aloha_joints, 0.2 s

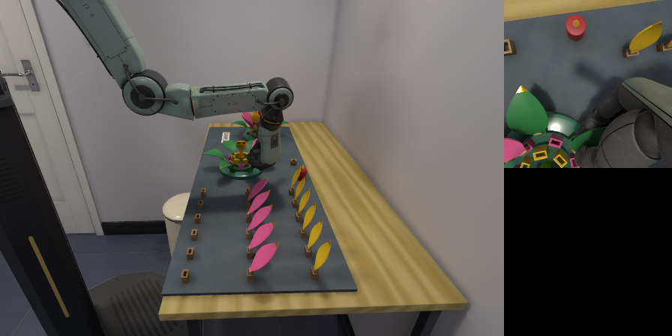R joints 32 16 78 13 -105 55, 504 -153 88, -8 80 -59, 4 -59 -80, 0, tips 20 48 149, 30 66 150, 9 63 150, -13 51 68. Torso joints 760. Base. Camera -52 -815 509, 56 68 -47, 77 -64 0
[0.566, 0.288, 1.358, 0.229, -1.828, 0.961, 0.00, 0.020, 0.048, 0.149, 0.030, 0.066, 0.150, 0.009, 0.063, 0.150, -0.013, 0.051, 0.068, 0.760, 0.000, 0.000, 0.000]

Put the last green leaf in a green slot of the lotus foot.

[0.571, 0.286, 1.341, 0.235, -1.806, 0.947, 0.00, 0.021, 0.057, 0.146, 0.030, 0.062, 0.149, 0.008, 0.058, 0.148, -0.013, 0.050, 0.068, 0.760, 0.000, 0.000, 0.000]
